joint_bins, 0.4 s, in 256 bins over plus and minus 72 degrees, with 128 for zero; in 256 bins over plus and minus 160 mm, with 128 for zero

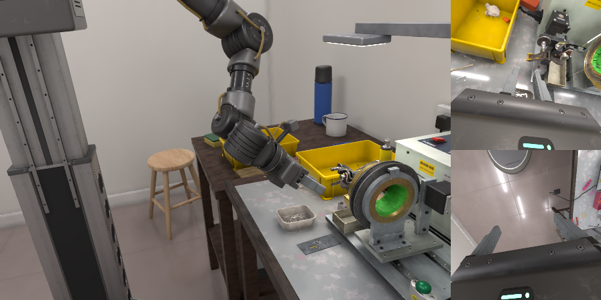R joints 131 -17 -117 76 -58 47 -172, 485 99 553, 0 0 -100, 0 100 0, 110. L joints -18 53 -41 94 50 -81 -84, 224 634 91, 1 77 -64, 100 0 1, 30. Torso joints 930. Camera 870 300 478, -91 18 -37, 23 97 -9

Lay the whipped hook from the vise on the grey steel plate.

128 128 128 127 128 128 128 255 122 122 147 117 114 140 129 70 128
